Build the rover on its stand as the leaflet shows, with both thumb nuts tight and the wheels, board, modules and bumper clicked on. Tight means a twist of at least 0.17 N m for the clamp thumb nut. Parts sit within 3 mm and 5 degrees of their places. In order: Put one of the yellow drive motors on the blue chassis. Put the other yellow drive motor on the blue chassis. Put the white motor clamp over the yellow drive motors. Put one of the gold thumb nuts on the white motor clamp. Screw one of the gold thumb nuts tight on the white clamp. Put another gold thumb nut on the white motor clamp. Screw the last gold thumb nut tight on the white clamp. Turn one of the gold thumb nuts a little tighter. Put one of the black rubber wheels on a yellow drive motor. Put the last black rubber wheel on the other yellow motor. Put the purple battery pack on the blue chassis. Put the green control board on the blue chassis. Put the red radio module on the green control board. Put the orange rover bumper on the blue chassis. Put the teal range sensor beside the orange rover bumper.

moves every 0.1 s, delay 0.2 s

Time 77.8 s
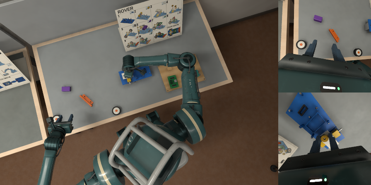C580 R488783331500600500482500402024e562724329 L399761262496579562600500508050e399709153

R500500500500504500500
R500500500500523500500
R500500500500544500500
R500500500500555500500
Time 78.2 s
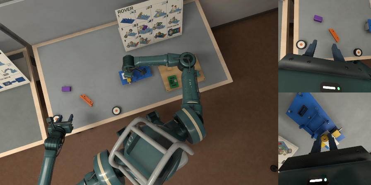C580 R488783331500600500476500403023e562724329 L399761262496579562600500508050e399709153

R500500500501557499500
R500500500501557499500e499499500
R500500500501557500500
R500500500501557500500
